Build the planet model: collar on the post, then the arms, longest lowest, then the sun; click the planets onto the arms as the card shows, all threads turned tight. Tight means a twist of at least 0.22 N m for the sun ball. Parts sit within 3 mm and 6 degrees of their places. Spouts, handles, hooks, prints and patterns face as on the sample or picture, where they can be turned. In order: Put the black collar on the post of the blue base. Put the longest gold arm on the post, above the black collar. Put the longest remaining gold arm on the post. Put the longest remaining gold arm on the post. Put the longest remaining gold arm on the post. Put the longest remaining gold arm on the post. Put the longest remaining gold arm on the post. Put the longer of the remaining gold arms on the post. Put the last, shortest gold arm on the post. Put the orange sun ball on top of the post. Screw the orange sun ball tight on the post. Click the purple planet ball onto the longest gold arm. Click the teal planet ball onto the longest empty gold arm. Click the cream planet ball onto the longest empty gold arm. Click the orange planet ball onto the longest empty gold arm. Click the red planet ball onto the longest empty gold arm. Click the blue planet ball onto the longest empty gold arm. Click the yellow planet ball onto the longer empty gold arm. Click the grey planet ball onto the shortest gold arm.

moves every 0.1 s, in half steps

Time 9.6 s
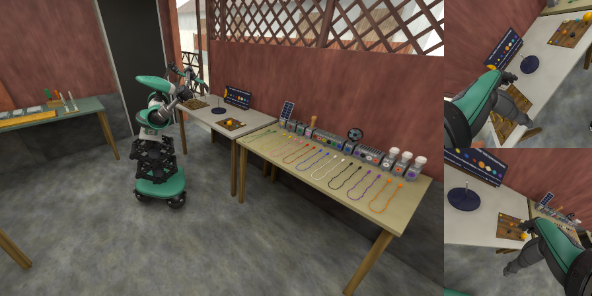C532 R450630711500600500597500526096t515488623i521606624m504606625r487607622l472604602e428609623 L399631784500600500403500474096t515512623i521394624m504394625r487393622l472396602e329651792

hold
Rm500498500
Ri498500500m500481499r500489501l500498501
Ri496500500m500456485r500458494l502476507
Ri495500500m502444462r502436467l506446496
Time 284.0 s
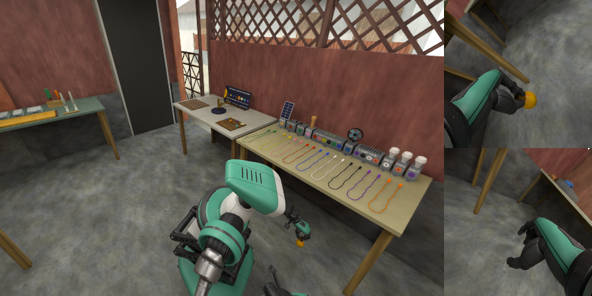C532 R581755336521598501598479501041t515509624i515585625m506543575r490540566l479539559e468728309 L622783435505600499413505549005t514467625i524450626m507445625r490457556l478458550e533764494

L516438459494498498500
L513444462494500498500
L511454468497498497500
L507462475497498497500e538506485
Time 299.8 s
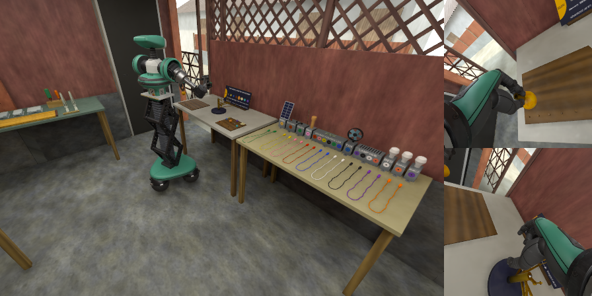C532 R462655810502598521514479597041t515509624i515585625m506543575r490540566l479539559e454626693 L382669868506600507440509421004t514466624i525450625m505444625r490457556l478458550e303650792

B537485494
B533486495
B528488497
B522491497
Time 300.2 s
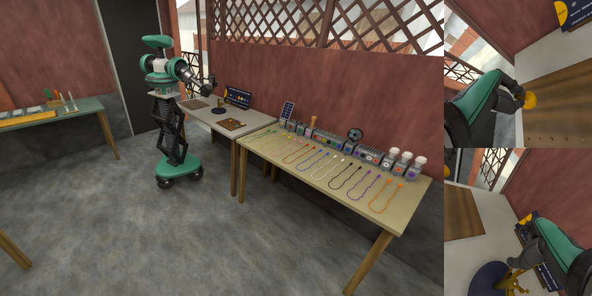C532 R476655817503598520515479597041t515509624i515585625m506543575r490540566l479539559e466626700 L397669875506600506439509421004t514466624i525450625m505444625r490457556l478458550e317650801

B515494498
B508497499
hold
hold
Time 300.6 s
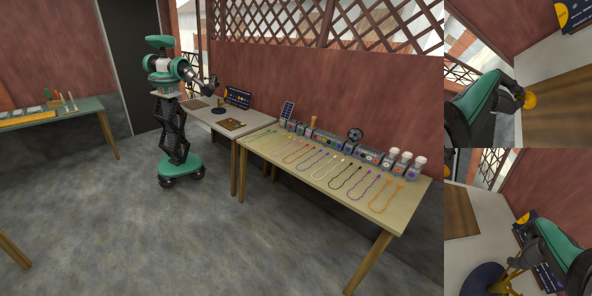C532 R481655819503598520516479597041t515509624i515585625m506543575r490540566l479539559e470626702 L401669878506600506438509422004t514466624i525450625m505444625r490457556l478458550e321650804

hold
Lm500508496
hold
hold
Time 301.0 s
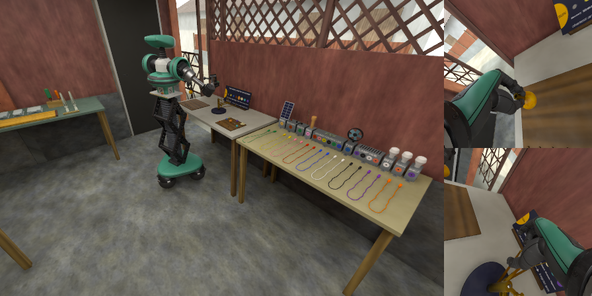C532 R480655819503598521516479597041t515509624i515585625m506543575r490540566l479539559e470626701 L401669877506600507439509422004t514466624i525450625m505444625r490457556l478458550e321650803

hold
hold
hold
R495500503499504507500t500498500i500502500 L500500500494498498500
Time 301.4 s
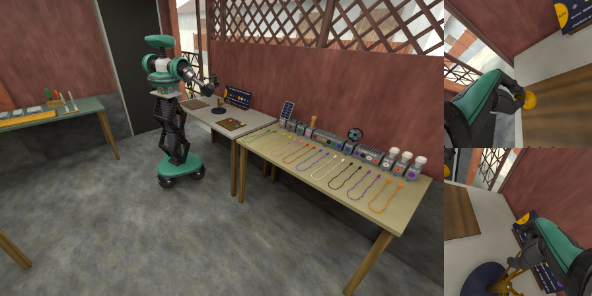C532 R480655819503598521516479597041t515509624i515585625m506543575r490540566l479539559e470626702 L401669877506600506439509422004t514466624i525450625m505444625r490457556l478458550e321650804

R488502508499510517500 L503504500488496496500
R483502512500514526500t500498500 L503506500482494493500
R479502514499516530500 L503508500476492491500
R476502514499518533500 L502508501470490489500
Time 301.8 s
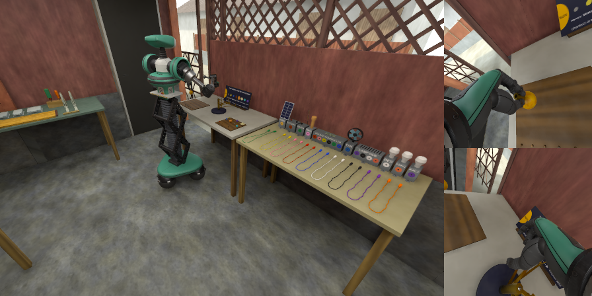C532 R477655820491598520525482595043t515507624i515587625m506543575r490540566l479539559e468629704 L401670877510599497441504419004t514466624i525450625m505444625r490457556l478458550e323650804

R476502514501520534500 L501510498468488489500e510494516
R476504514499520536500 L503512497468488489500e500492523
R476504514498520534500 L503510500470488489500e500492518
R476504514498518534500 L502512501470490489500e512494510
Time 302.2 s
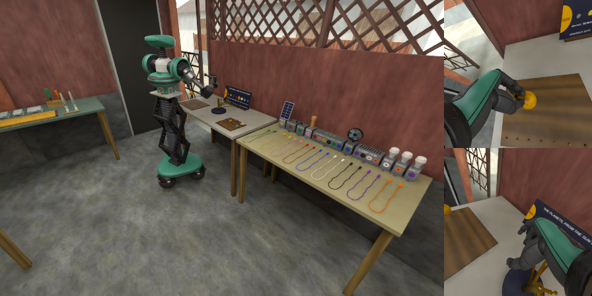C532 R470656824468592523543493590044t515507624i515587625m506543575r490540566l479539559e466632708 L402673876520595474448488415004t514466624i525450625m505444625r490457556l478458550e325649808

R474504513499518533500 L503510500469490488500
R474506513501518534500 L501512498469490488500
R474504513499520536500 L503514497469488488500e506496512
R473504514498520534500 L501512498469488490500e495492519
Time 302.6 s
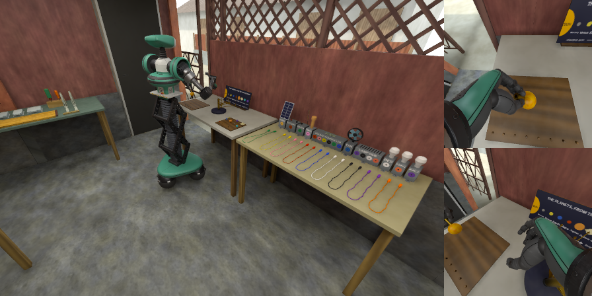C532 R464657827449582528555505584044t515507624i515587625m506543575r490540566l479539559e462636710 L404675874530584456453473416004t514466624i525450625m505444625r490457556l478458550e328648809

R473506514498518534500 L500512500469490490500e499492517
R473504514499518533500 L501514498470490489500
R474504513501520534500 L503514497469488488500
R474504513501520534500 L504514495469488488500
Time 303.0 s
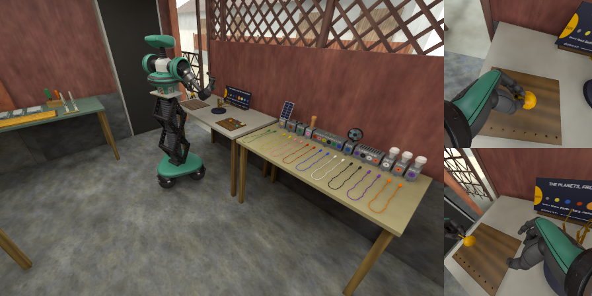C532 R458657830435568535562521576044t515507624i515587625m506543575r490540566l479539559e458639712 L404677874540570441457458420004t514466624i525450625m505444625r490457556l478458550e329647811

R473506511499518536500 L503514497469490488500e504494511
R474506513498518534500 L503514497470490489500e495492516
R473508514498518534500 L501514498469488490500t503484495i496508497m500509495e497494513
R470506514499520533500 L501514496469488490500t503485496m500509496
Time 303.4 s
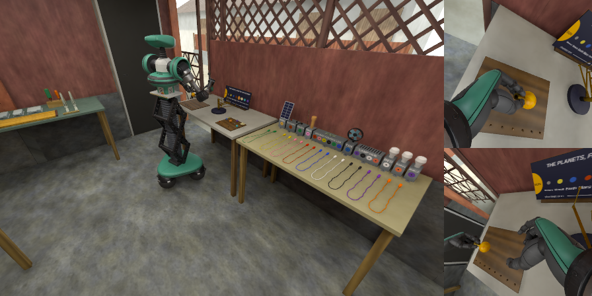C532 R453658833426553542564536568044t515507624i515587625m506543575r490540566l479539559e452643713 L405679872549555432458447427004t514466624i525450625m505444625r490457556l478458550e329646814

R470506512499520533500 L501514496469490488500
R471506510501520534500 L504514495469490488500e506494508
R473506511501518534500 L504514495470488489500e498494512
R471506513499518536500 L501516496470488489500e498494509
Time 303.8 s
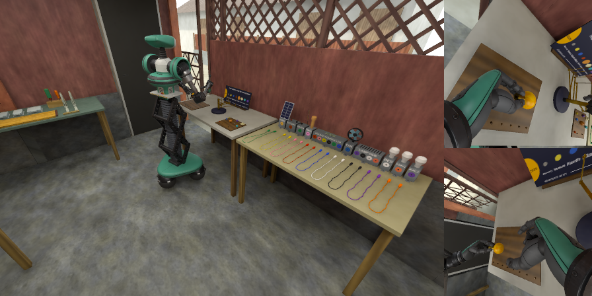C532 R447659836422534553562551559044t515507624i515587625m506543575r490540566l479539559e445647714 L406681871558534426458434437005t514466625i524448626m505444625r490457556l478458550e330645815

R469506513498518534500 L501516496469488488500
R469506513498520534500 L503516493468490489500
R469510513499520533500 L509518489470490489500e508498506
R467526515501518534500 L522530476476490491500e504502498
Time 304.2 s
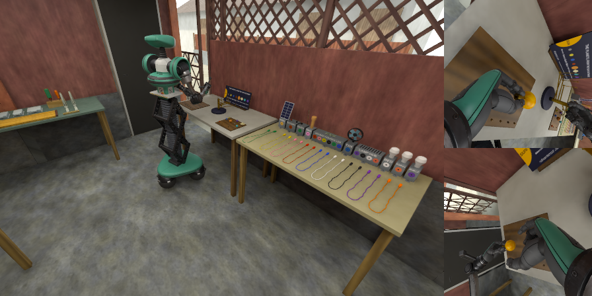C532 R440659839424513564554568549044t515507624i515587625m506543575r490540566l479539559e437651714 L408684870567509426457424451005t514466625i524448626m505444625r490457556l478458550e332644816

R465548518499518533500e458514502 L532540464479492494500e512506489
R466574519500514526500e479506501 L533536462
R472596519500508516500e493502505 L527526470496498499500
R477602515e508496512 L515514484
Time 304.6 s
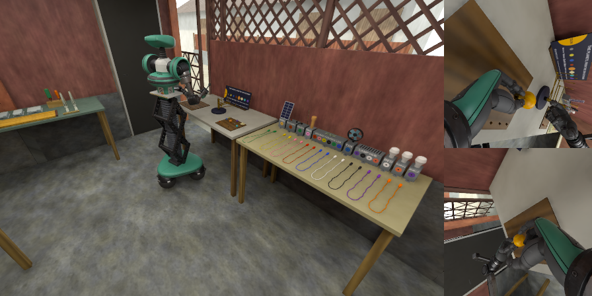C532 R434673843430499571544578545044t515507624i515587625m506543575r490540566l479539559e432652715 L414691863569500428456421457005t514466625i524448626m505444625r490457556l478458550e334645814

R484594513e508496519
R490572510e502498520
R492548506e503498515
R496524502e506498508 L500498500
